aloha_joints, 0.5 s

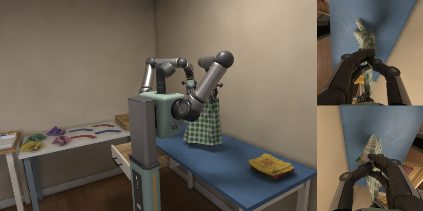R joints 154 26 -114 112 -72 44 -9, 455 -105 1270, 20 3 -98, -98 -3 -20, 0, tips 0 -3 141, 23 4 144, 0 14 147, -23 0 142. L joints 153 25 -111 113 -72 44 0, 442 86 1269, 19 -3 -98, 98 6 19, 0, tips 0 3 142, 23 2 142, 0 -14 148, -23 -4 144. Torso joints 751. Base. Camera -759 -1099 1559, 57 80 -21, 81 -59 -5
[2.677, 0.435, -1.931, 1.964, -1.263, 0.774, 0.002, 0.00, 0.000, 0.003, 0.142, 0.023, 0.002, 0.142, 0.000, -0.014, 0.148, -0.023, -0.004, 0.144, 2.691, 0.459, -1.985, 1.950, -1.260, 0.764, -0.152, 0.00, 0.000, -0.003, 0.141, 0.023, 0.004, 0.144, 0.000, 0.014, 0.147, -0.023, 0.000, 0.142, 0.751, 0.000, 0.000, 0.000]

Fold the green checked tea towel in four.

[2.686, 0.447, -1.941, 1.969, -1.259, 0.760, -0.052, 0.00, 0.000, -0.013, 0.133, 0.023, 0.002, 0.141, 0.000, 0.006, 0.140, -0.023, 0.003, 0.141, 2.706, 0.461, -1.977, 1.971, -1.254, 0.772, -0.076, 0.00, 0.000, 0.011, 0.133, 0.023, -0.002, 0.141, 0.000, -0.002, 0.141, -0.023, -0.002, 0.141, 0.751, 0.000, 0.000, 0.000]
